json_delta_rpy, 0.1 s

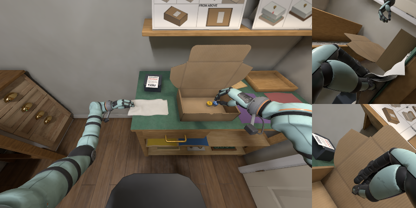R 437 -266 200, 45 21 -86, 78 37 50, 1, tips 12 33 104, 18 46 105, 4 47 105. L 543 147 22, 21 -82 -53, -1 54 -84, 0, tips 13 -33 106, 17 -44 106, 5 -43 106. Base. Head 0 43. Camera 154 -1 537, 62 0 -79, 0 -100 0

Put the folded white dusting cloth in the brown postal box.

{"left": {"position": {"x": -0.5, "y": -3.1, "z": 6.3}, "rotation": {"roll": 3.0, "pitch": -0.3, "yaw": -0.1}, "grip": 0.01}}
